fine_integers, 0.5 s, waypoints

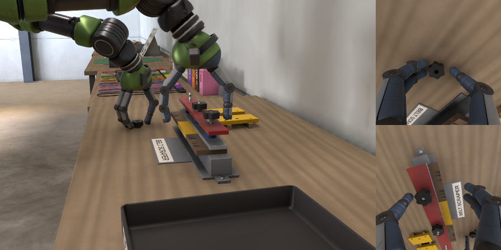R 453 -150 107, 0 0 -100, -99 15 0, 100, tips 0 -59 145, 12 58 147, -12 58 147. L 354 173 18, 0 1 -100, 86 51 0, 43, tips 0 30 146, 12 -29 146, -12 -30 146. Base. Camera 307 -892 280, 16 95 -25, 98 -17 -1
45261,-15012,10745,20504,-23780,36,9984,0,-5943,14516,1152,5752,14662,-1151,5752,14662,35412,17333,1804,-15605,-27241,-77,4289,0,3046,14551,1151,-2920,14634,-1152,-2986,14644,0,0,0

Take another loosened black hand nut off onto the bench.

48289,-15451,10669,12433,-28812,-35,7429,0,-4552,14517,1151,4552,14662,-1151,4552,14662,35456,17356,1778,-15602,-27236,-69,4334,0,3075,14556,1152,-2958,14641,-1152,-3024,14637,-4,1,0
